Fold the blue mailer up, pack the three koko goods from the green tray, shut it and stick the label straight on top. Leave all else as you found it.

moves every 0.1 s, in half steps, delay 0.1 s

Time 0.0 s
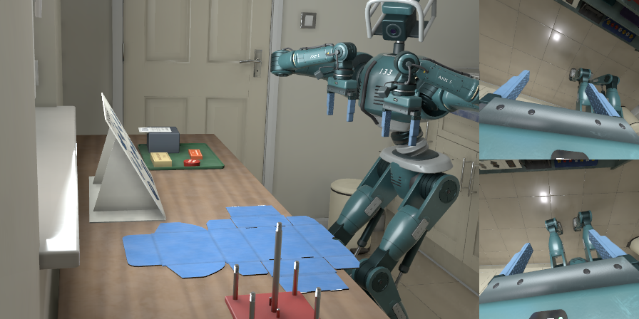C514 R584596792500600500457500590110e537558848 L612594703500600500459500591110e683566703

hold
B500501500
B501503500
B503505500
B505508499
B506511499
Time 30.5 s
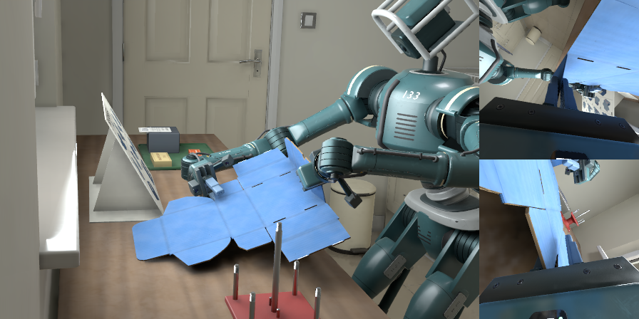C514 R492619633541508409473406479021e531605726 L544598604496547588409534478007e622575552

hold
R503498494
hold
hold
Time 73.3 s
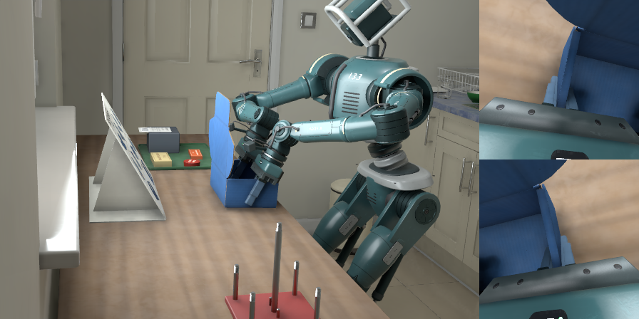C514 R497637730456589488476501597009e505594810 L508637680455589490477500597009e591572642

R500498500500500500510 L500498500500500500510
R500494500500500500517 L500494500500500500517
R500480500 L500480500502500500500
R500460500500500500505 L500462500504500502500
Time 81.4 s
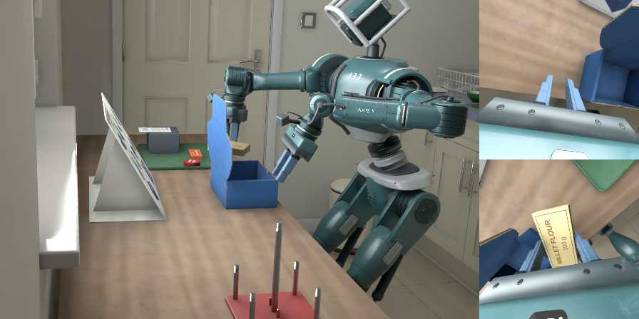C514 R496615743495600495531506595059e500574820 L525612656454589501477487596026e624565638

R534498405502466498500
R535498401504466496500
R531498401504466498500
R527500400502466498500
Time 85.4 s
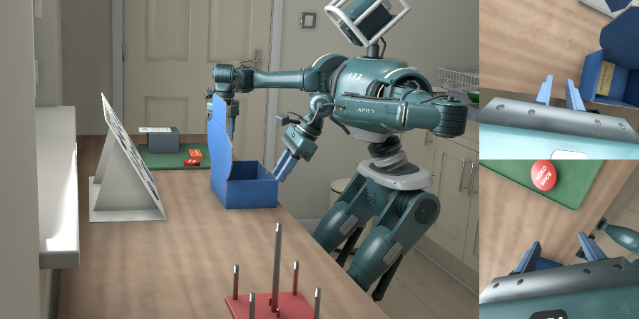C514 R486615771500600500566500575074e503574843 L526612656453588502477486596026e624565638

R465502601500530500500
R465502601502528500500
R467502599502528500500
R467504601500528500500
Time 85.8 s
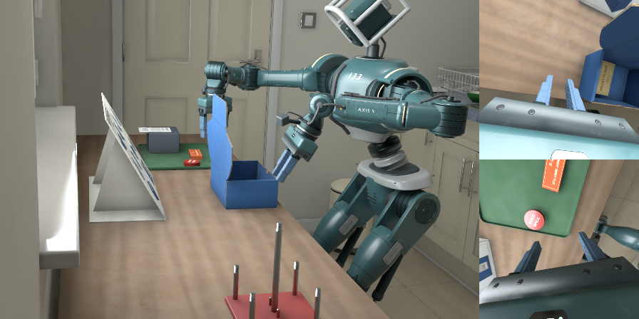C514 R478615791500600500581500559074e509574859 L526612656453588502477486596026e624565638

R465508601500528500500
R463510601500530500500
R460512590502534500500
R460516576502536500500
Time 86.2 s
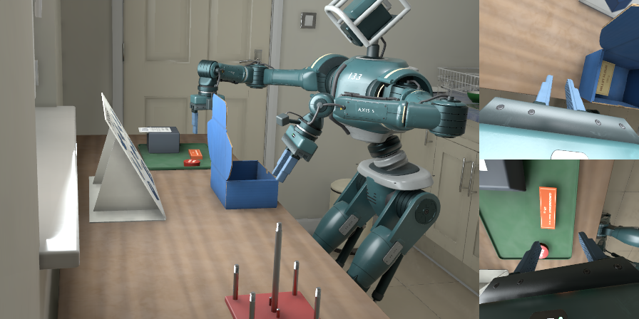C514 R471617809500600499590500543074e515573869 L525612656453588501477486596026e624565638

R459534548502536500500
R461546522500534500500
R475536503500522500500
hold
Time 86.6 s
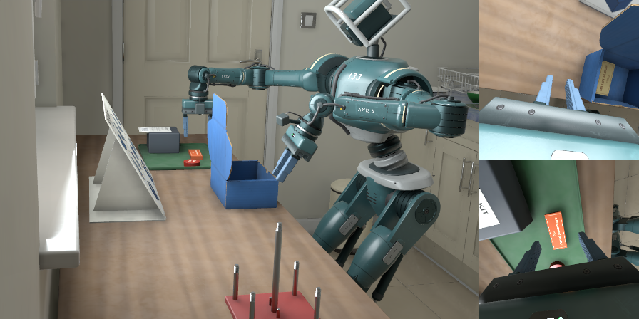C514 R463624818501600500598499518074e517575870 L525612656453589501477486596026e624565638

hold
hold
R501530492
R502560486
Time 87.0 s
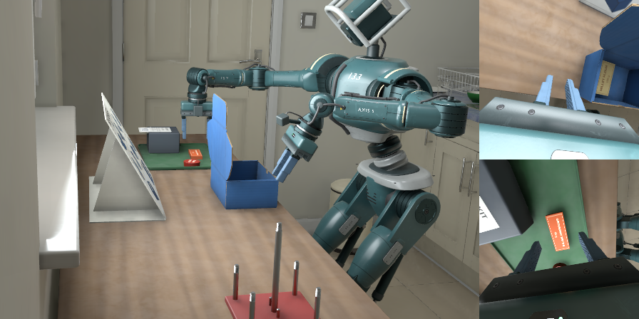C514 R463625818500600500598500518074e517576870 L525612656453588501477486596026e624565638

R501570490
R500556496500500500490
R500538500
R500522500
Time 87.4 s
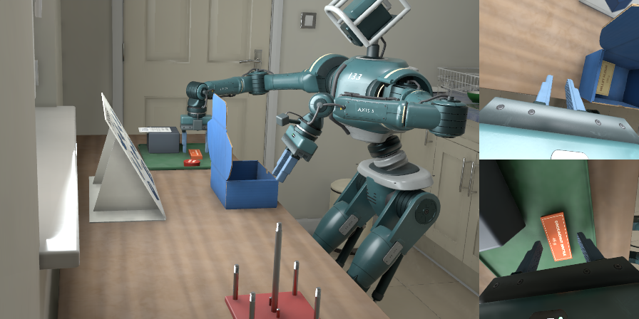C514 R463638816501600500598499518064e516580869 L525612656453588501477486596026e624565638

R500510500
hold
hold
R500498500500500500473
hold
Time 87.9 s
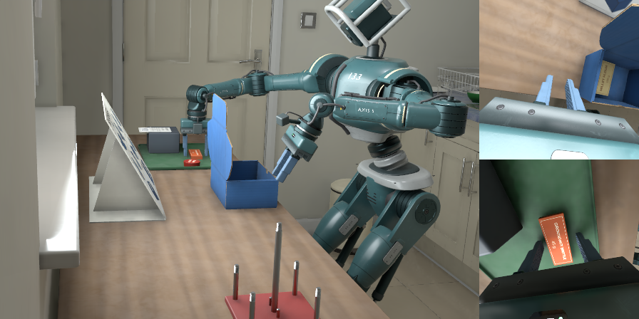C514 R463639816500600500598500518064e517581869 L525612656453588501477486596026e624565638

hold
hold
hold
hold
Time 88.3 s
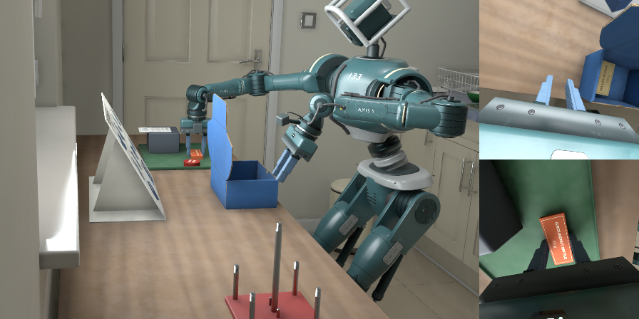C514 R463639816500600500598500518039e516580869 L525612656453588501477486596026e624565638

R500500500500500500490
hold
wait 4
R500498500
R500488500
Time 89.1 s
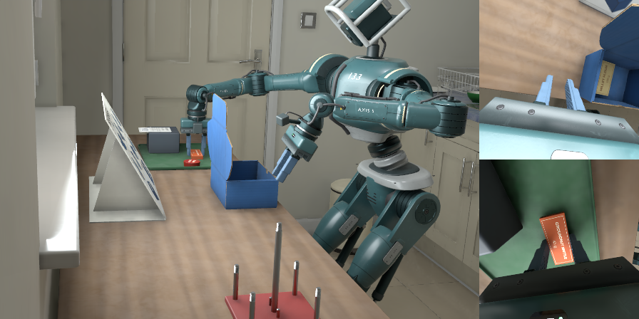C514 R463639816500600500598500518039e516580869 L525612656453588501477486596026e624565638

R500478500
R502466500
R504462500
R504472500
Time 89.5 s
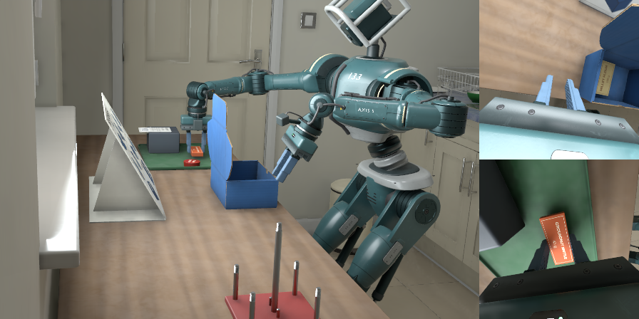C514 R463634816500600500598500518039e517579870 L525612656453588501477486596026e624565638

hold
hold
R500500500
R502494500500498500500
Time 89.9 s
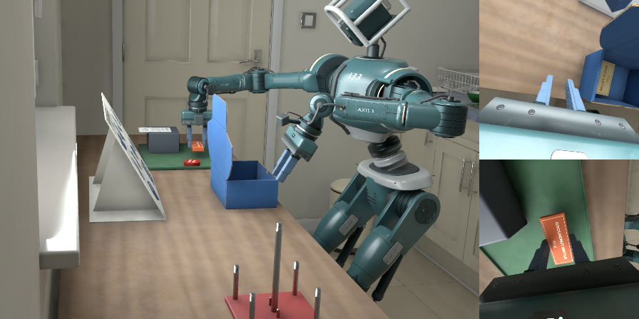C514 R464632816500600500598500518039e517578870 L525612656453588501477486596026e624565638

R510468501500486500500
R518440498500474500500
R526438481500466500500
R533454457500464500500e491484491
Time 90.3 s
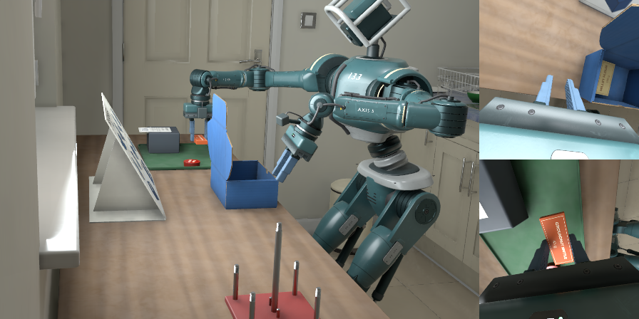C514 R466624816500600500595500530039e517576871 L526612656453588501477486596026e624565638

R536470431500464500500e479490474
R538476414500466498500e470490461
R537480403500468498500e465496450
R535484403500472500500
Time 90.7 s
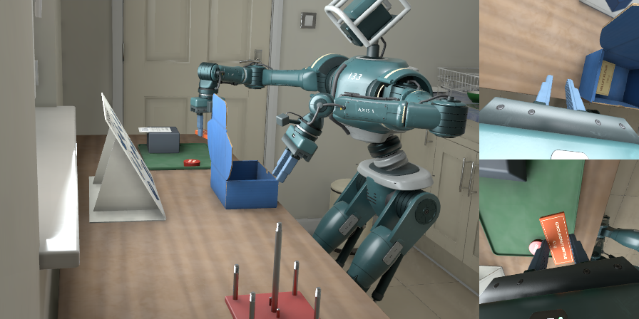C514 R474618801500600500585500553039e513574866 L526612656454589501477486596026e624565638

R535488403498472500500
R535490403498472500500
R535492403500470500500
R535496401500470500500
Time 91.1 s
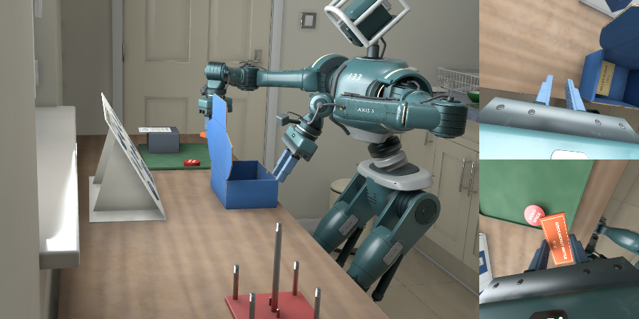C514 R482615779500600500570500571039e505574850 L525612656453589501477487596026e624565638

R535498403500468500500
R537500403498466500500
R538500406498466500500
R539500404500466500500
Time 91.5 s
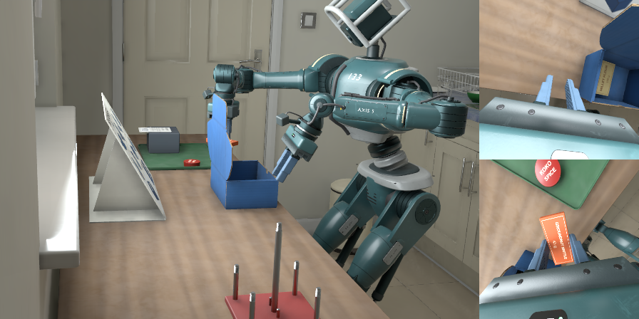C514 R489615761500600500554500584039e501574837 L525612656453589501477487596026e624565638

R536498405500466500500
R537498403498464500500
R537500403498464500500
R535500403500464500500
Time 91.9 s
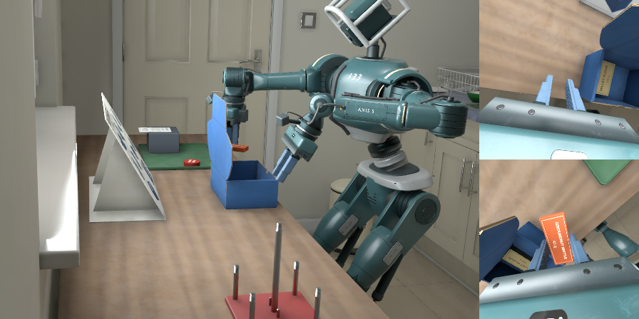C514 R497614742500600500531500595039e500573818 L525612656453589501477487596026e624565638

R533500405500466500500
R531500403498466500500
R527502402498466502500
R521504402500466502500
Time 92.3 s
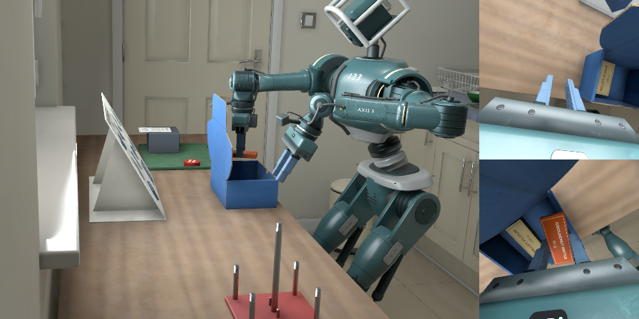C514 R504615719500600500503500600039e505571794 L525612656454589501477487596026e624565638

R513512401500466500500
R506522406500470500500
R500542428498476502500
R497556453498482502500
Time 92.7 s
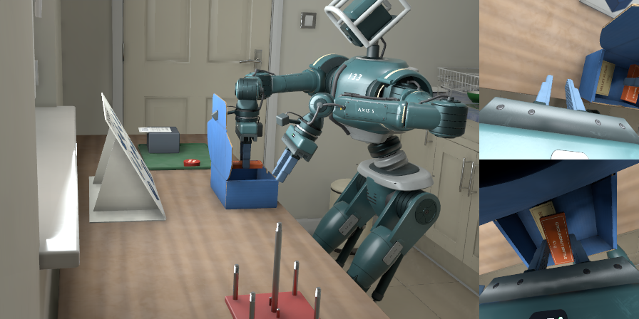C514 R507620700500600501482499598039e516570774 L526612656453589501477486596026e624565638

R494562477498490500500
R497560492
R498548498
R498538502500500502510
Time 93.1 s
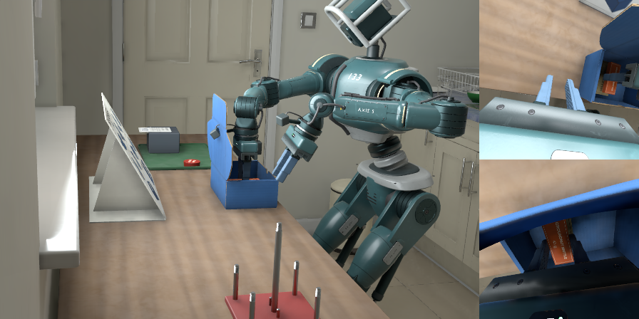C514 R506630697500600500477500597039e519575771 L525612656453589501477486596026e624565638

R498520500500500500503
R500508500500500500514
R500500500
hold
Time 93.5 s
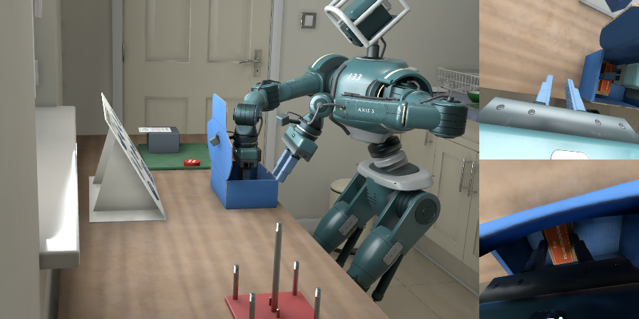C514 R506634697500600500477500597052e520577771 L525612656453588501477486596026e624565638

hold
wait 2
R506464501
R511428505500500500503
R514408518
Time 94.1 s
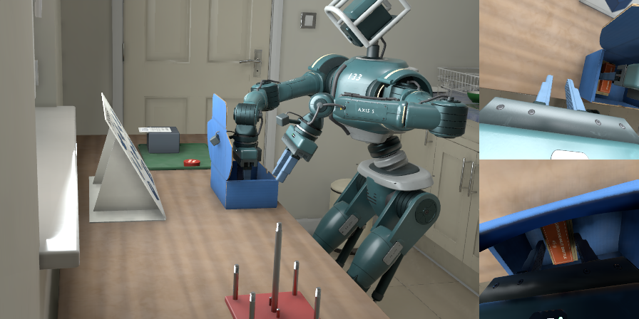C514 R506632697500600500477500597056e519576772 L525612656453589501477486596026e624566638

R512420536500500500504
R500446558
R485474579500500498504
R472494591e452514589
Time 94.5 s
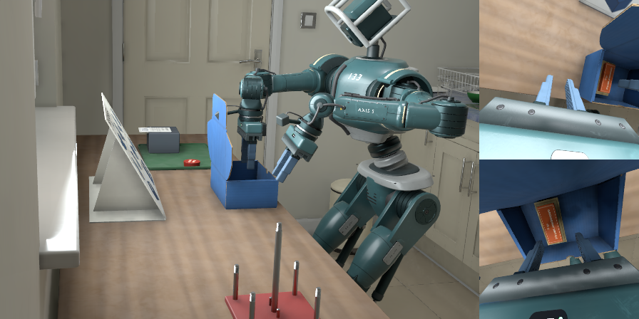C514 R508616704499600500477500597062e513569780 L526612656453588502477486596026e624565638

R467500595 Le498500500
R466502593
R464502591502500500505
R460498590
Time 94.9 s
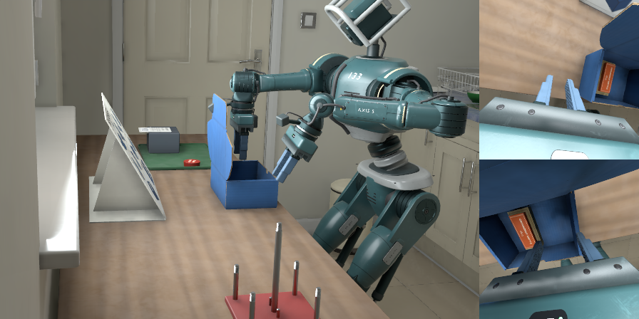C514 R501615726500600499477501597070e502572803 L526612656454589502477486596026e624566638

R460500592
R460500588
R458500588502500498505
R458502588
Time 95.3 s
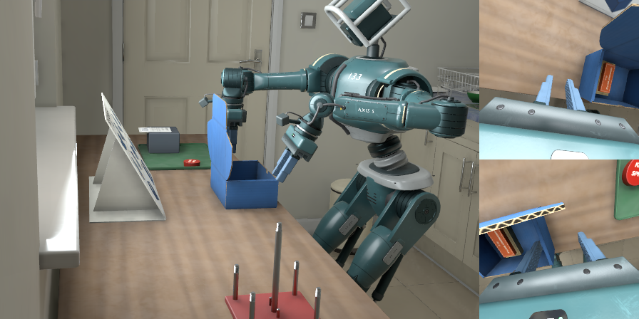C514 R493615742499600499477500597071e500573816 L525612656453588502477486596026e624566638

R456502588500500500503
R456502588500500500500
R454502588
R452506587
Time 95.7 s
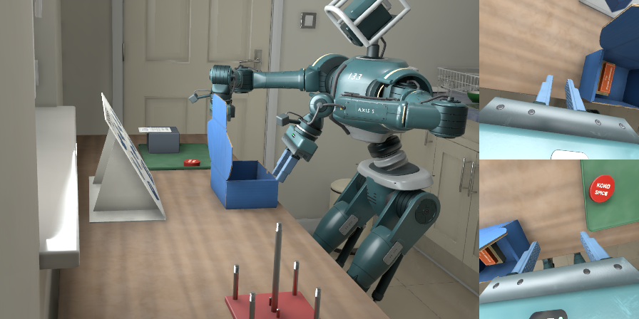C514 R484615760500600499477501597079e501573833 L525612656453588502477486596026e624566638

R448508585502502500505
R445510580
R444516572500500500504
R442536550
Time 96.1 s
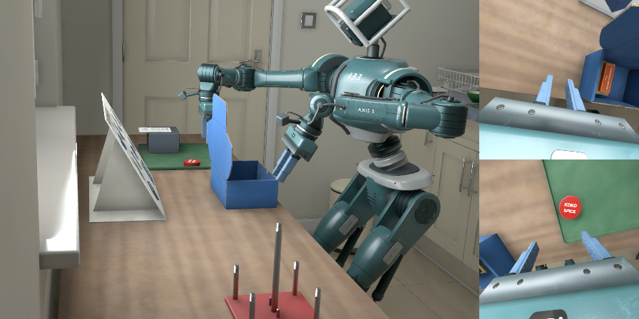C514 R474616778500600500478500597084e503573846 L526612656453588501477486596026e624566638

R445552528
R467540508502500500500
hold
R500500498
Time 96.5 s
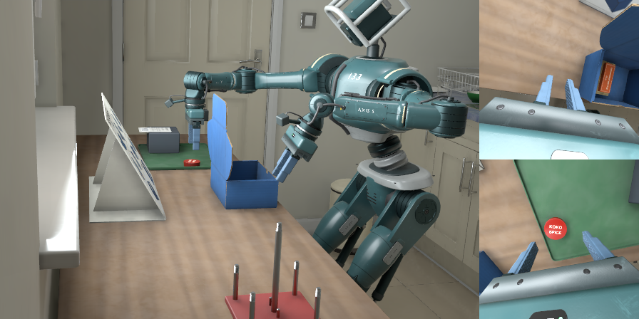C514 R463624785501600500477500597088e504576848 L525612656454589501477486596026e624566638

hold
R498500498500504500500
R498504498500524500500
R498508498500546500500
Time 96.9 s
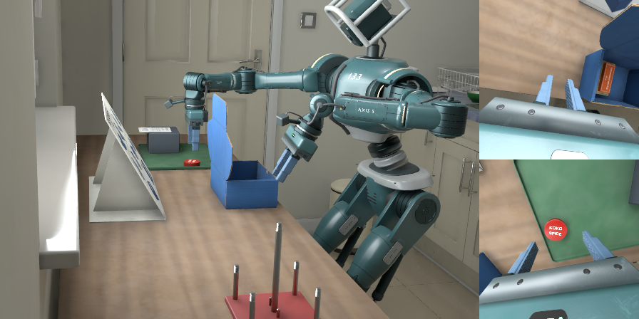C514 R463624784500600500478500598088e504576847 L525612656453588501477486596026e624566638

R498510498500558502500
R498510498500560502500
R498510498500562500500
R498510496500562500500
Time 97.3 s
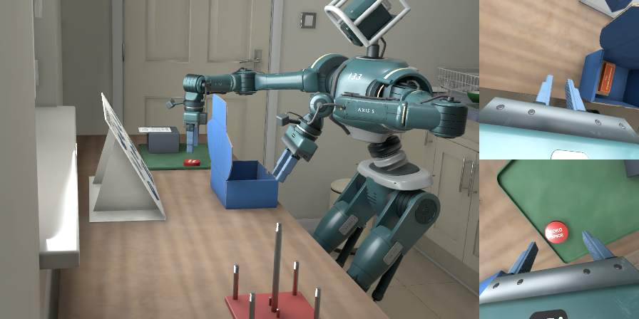C514 R463626784500600500515500599088e504577847 L525612656453588501477486596026e624566638

R498510496500560500500
R498508496500560500500
R496508498500560502500
R496510498500560502500
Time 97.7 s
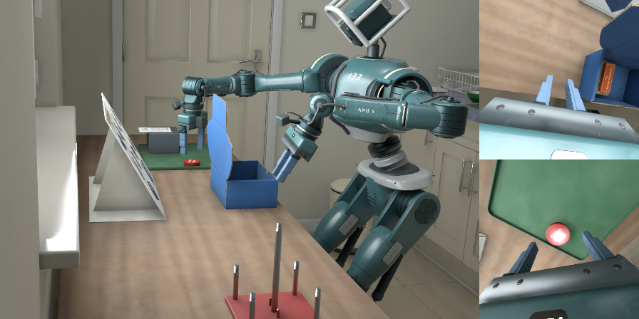C514 R462628783500600500560500580088e504579845 L525612656453588501477486596026e624566638

R498510498500560500500
R498512498500556500500
R500520498500536500500
R500530500
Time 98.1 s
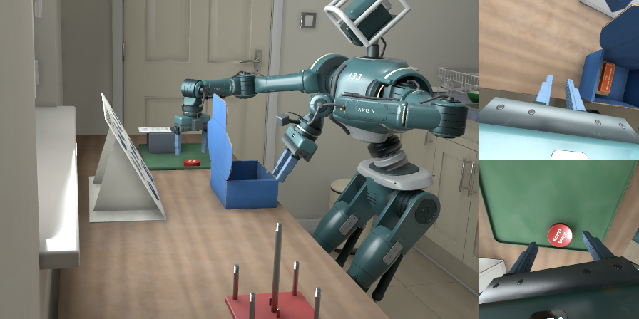C514 R462630783500600500585500553088e504580845 L525612656453588501477486596026e624566638

R500536500500502500500
R500536500500500500492
R500528500
R500518500500500502470
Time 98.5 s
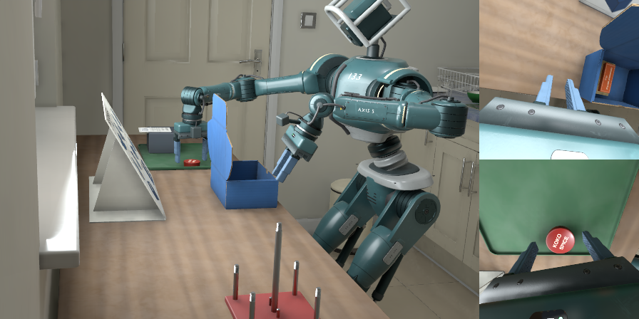C514 R462637783500600500588499547083e504583844 L525612656453588501477486596026e624566638

hold
hold
R500500500
R500500500500500500490
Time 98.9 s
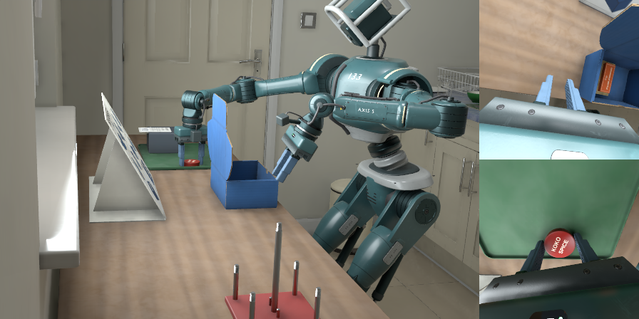C514 R462639782500600500588500547055e505584845 L526612656453588501477486596026e624566638

hold
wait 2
R500496500
R500488500
R500478500
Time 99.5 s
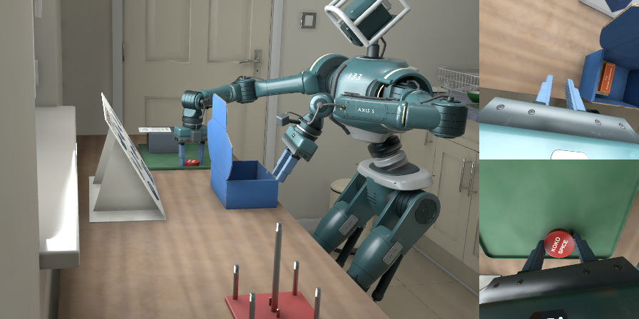C514 R462639783500600500588500547054e505584845 L525612656453588501477486596026e624566638

R502468500
R504462500
R504472500
hold
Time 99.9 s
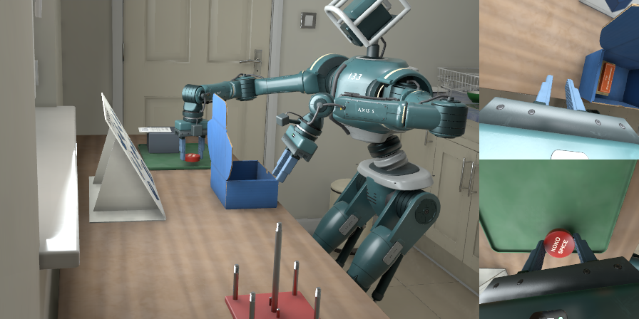C514 R462632783499600500588500547054e504581845 L526612656453588501477486596026e624566638

hold
hold
R510468501500484500500
R520438500500470500500
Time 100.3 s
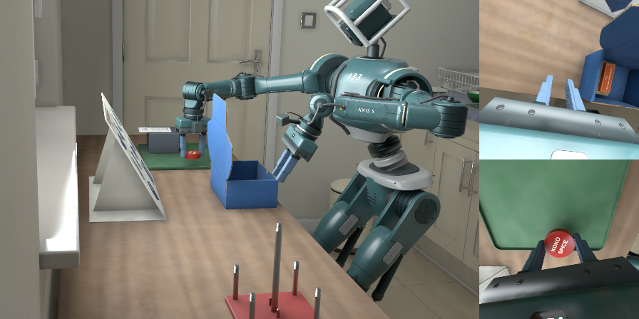C514 R463630783500600500586500550054e504580846 L525612656454589501477486596026e624566638

R535432490498462500500e499464512
R549452473500462498500e496478498
R561466456500462498500e494486485
R567472439500464498500
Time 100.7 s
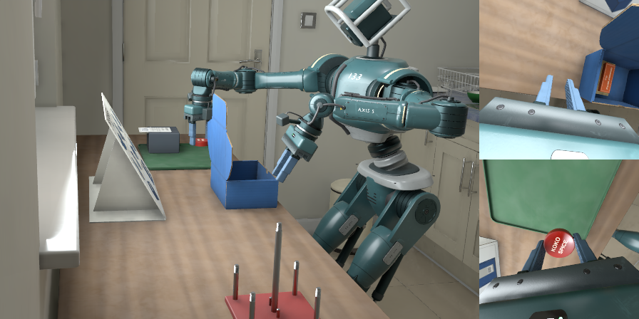C514 R473619778500600500570500572054e504575846 L525612656453589501477486596026e624566638

R570476429500464500500
R567482423500464500500
R561490424500464498500
R555494423500462498500
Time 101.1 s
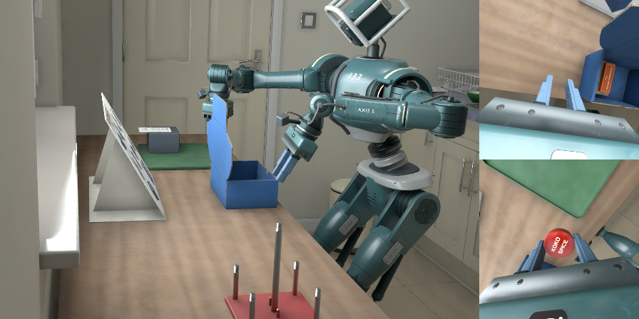C514 R485615765499600500552500586054e502574839 L526612656453588501477486596026e624565638

R549498421500462500500
R545498418498462500500
R541500418498464500500
R537500416500464500500
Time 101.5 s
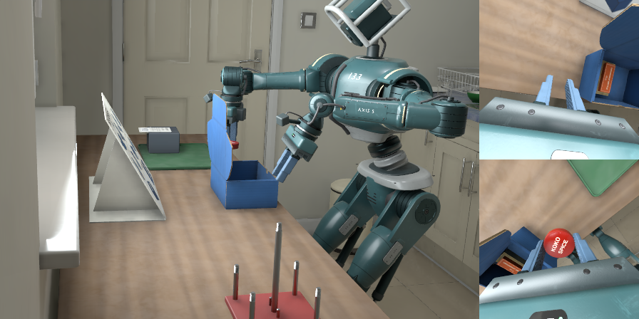C514 R496615747500600500523500597054e500574821 L525612656453589501477487596026e624565638

R531500415500462500500
R524502412500462500500
R512510407498462500500
R504518408498464500500
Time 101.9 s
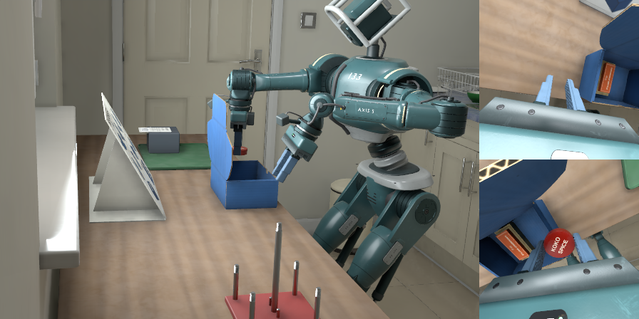C514 R501615731500600501500499600054e501573807 L526612656453589501477487596026e624565638

R499532421500468500500
R494544445500474502500
R494560467498484502500
R496570485
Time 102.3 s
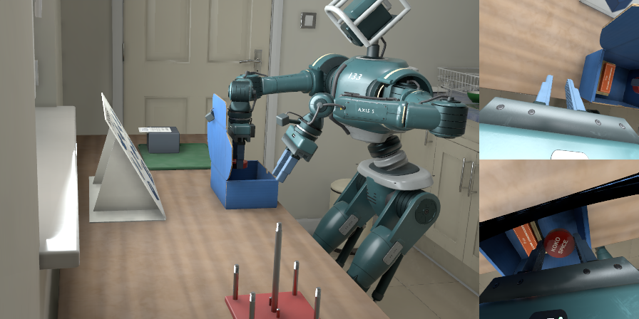C514 R501622716500600501478499598054e506573792 L526612656453589501477486596026e624565638

R498572496
R498560500500500500500
R498548500
R500536500500500500510
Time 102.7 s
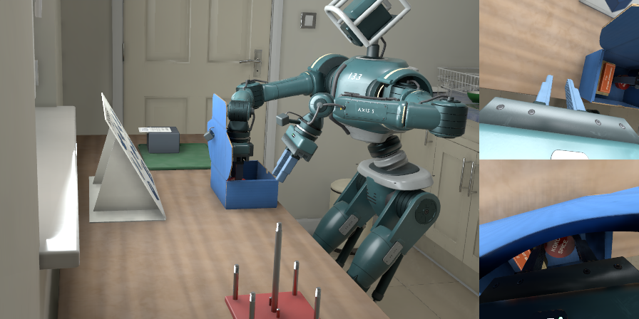C514 R500636715500600500477500597054e508580790 L525612656453588501477486596026e624565638

R500520500500500500504
R500508500500500500513
R500500500
hold
